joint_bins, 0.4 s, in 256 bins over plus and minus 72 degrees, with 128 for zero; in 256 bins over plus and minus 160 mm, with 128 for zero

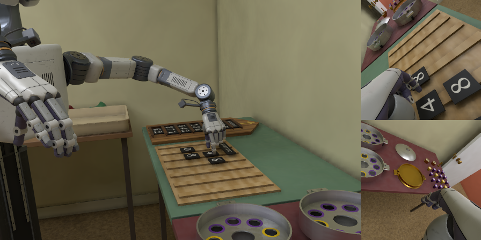R joints 63 66 -30 114 -111 97 -146, 516 -353 323, 0 0 -100, 100 0 0, 96, tips 15 -12 123, 21 106 124, 4 106 125, -13 107 122, -28 104 102. L joints 59 79 -78 85 119 -50 -64, 500 458 41, 0 3 -100, -61 79 2, 38, tips 15 -10 124, 15 -83 125, 6 -44 74, -10 -40 66, -21 -39 60. Torso joints 680. Base. Camera 959 -744 488, -43 87 -25, 90 43 -5

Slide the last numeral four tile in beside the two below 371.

128 128 128 128 128 128 128 255 128 128 128 128 128 128 128 128 128 128 128 128 128 128 128 125 127 128 127 129 132 126 70 128 124 128 128 133 128 128 128 128 128 128 128 128 128 128 128 128 128 128
